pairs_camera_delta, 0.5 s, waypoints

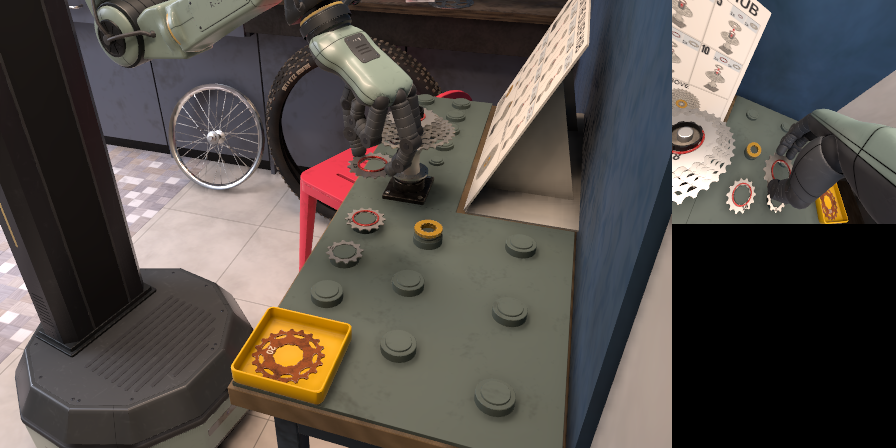R 55 -96 816, 1 83 56, 74 37 -57, 42, tips 19 26 148, 31 84 149, 9 90 150, -13 52 67. Camera 530, -3 -82 -57

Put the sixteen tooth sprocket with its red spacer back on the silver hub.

position x=+42 y=-83 z=+42 rotation rx=+0.7 ry=+12.2 rz=+8.6 grip=-15 thumb thumb_x=+1 thumb_y=+13 thumb_z=-2 index index_x=+0 index_y=-3 index_z=-1 middle middle_x=+0 middle_y=-8 middle_z=-2 ring ring_x=+0 ring_y=+0 ring_z=+0
